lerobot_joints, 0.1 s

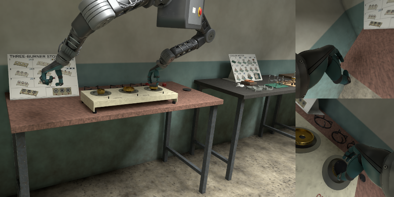R joints -30 57 -41 131 -25 -72 99, 228 -266 120, -1 0 -100, 90 -44 0, 57, tips 15 11 125, 25 84 126, 7 81 126, -10 41 66. L joints 28 70 -62 106 21 -53 82, 486 399 177, 0 -1 -100, -92 -39 0, 18, tips 17 -24 106, 17 -71 107, 6 -43 74, -10 -40 66. Torso joints 588. Base. Camera -439 1311 490, 39 -88 -27, -90 -42 6
{"right_j1.pos": -30.4, "right_j2.pos": 56.8, "right_j3.pos": -40.5, "right_j4.pos": 130.9, "right_j5.pos": -25.3, "right_j6.pos": -72.2, "right_j7.pos": 98.8, "right_grip.pos": 59, "right_thumb_x.pos": 15.3, "right_thumb_y.pos": 10.7, "right_thumb_z.pos": 125.1, "right_index_x.pos": 24.8, "right_index_y.pos": 83.6, "right_index_z.pos": 126.1, "right_middle_x.pos": 6.5, "right_middle_y.pos": 81.2, "right_middle_z.pos": 126.0, "right_ring_x.pos": -9.8, "right_ring_y.pos": 40.5, "right_ring_z.pos": 65.9, "left_j1.pos": 28.0, "left_j2.pos": 70.1, "left_j3.pos": -62.1, "left_j4.pos": 106.5, "left_j5.pos": 20.9, "left_j6.pos": -52.7, "left_j7.pos": 81.9, "left_grip.pos": 19, "left_thumb_x.pos": 16.7, "left_thumb_y.pos": -23.6, "left_thumb_z.pos": 106.3, "left_index_x.pos": 17.2, "left_index_y.pos": -70.7, "left_index_z.pos": 107.1, "left_middle_x.pos": 6.0, "left_middle_y.pos": -43.4, "left_middle_z.pos": 74.2, "left_ring_x.pos": -9.8, "left_ring_y.pos": -40.2, "left_ring_z.pos": 65.8, "t1.pos": 588.2, "forward.pos": 0.0, "left.pos": 0.0, "turn_left.pos": 0.0}

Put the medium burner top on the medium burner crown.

{"right_j1.pos": -30.4, "right_j2.pos": 56.8, "right_j3.pos": -40.5, "right_j4.pos": 130.8, "right_j5.pos": -25.4, "right_j6.pos": -72.2, "right_j7.pos": 98.9, "right_grip.pos": 68, "right_thumb_x.pos": 15.4, "right_thumb_y.pos": 6.6, "right_thumb_z.pos": 124.6, "right_index_x.pos": 23.7, "right_index_y.pos": 86.7, "right_index_z.pos": 125.5, "right_middle_x.pos": 6.5, "right_middle_y.pos": 87.3, "right_middle_z.pos": 125.5, "right_ring_x.pos": -9.9, "right_ring_y.pos": 40.5, "right_ring_z.pos": 66.0, "left_j1.pos": 28.0, "left_j2.pos": 70.1, "left_j3.pos": -62.1, "left_j4.pos": 106.5, "left_j5.pos": 20.9, "left_j6.pos": -52.8, "left_j7.pos": 81.9, "left_grip.pos": 19, "left_thumb_x.pos": 16.7, "left_thumb_y.pos": -23.5, "left_thumb_z.pos": 106.3, "left_index_x.pos": 17.2, "left_index_y.pos": -70.8, "left_index_z.pos": 107.2, "left_middle_x.pos": 6.2, "left_middle_y.pos": -43.2, "left_middle_z.pos": 73.5, "left_ring_x.pos": -9.8, "left_ring_y.pos": -40.2, "left_ring_z.pos": 65.9, "t1.pos": 588.2, "forward.pos": -0.1, "left.pos": 0.0, "turn_left.pos": 0.0}
